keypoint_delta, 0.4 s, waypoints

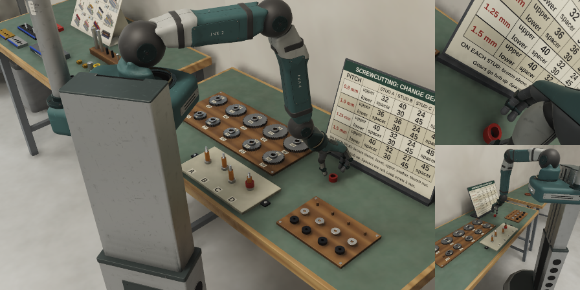R 261 1140 1491, 1 100 1, 95 -2 31, 42, tips 15 18 124, 24 75 125, 6 75 125. Base. Camera 1173, -5 56 83, 100 9 0

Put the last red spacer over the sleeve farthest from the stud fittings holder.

R499526499496500498505500501t500500500i500500500m500500500 B500500500
